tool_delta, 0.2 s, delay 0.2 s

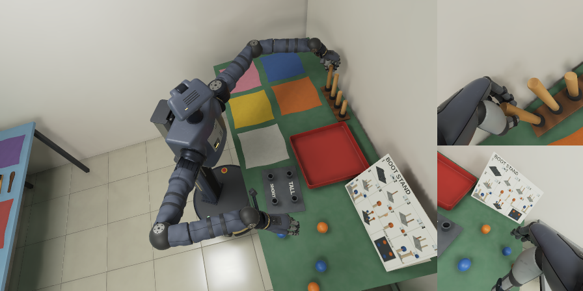R 1 1187 317, 0 100 0, 100 0 3, 96, tips 15 -12 123, 21 106 124, 4 106 125, -13 107 122, -28 104 102. L 379 1303 1218, 0 100 0, -99 0 -10, 15, tips 14 -30 124, 22 -60 126, 4 -62 125, -12 -54 122, -28 -56 109. Base. Camera 1489, -18 84 51, 98 21 0

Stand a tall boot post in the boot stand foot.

R500500500t500500500i500500500r500500500 L501500471500500500485t505472489i498519493m500508497r500500500l500500500 B500500500
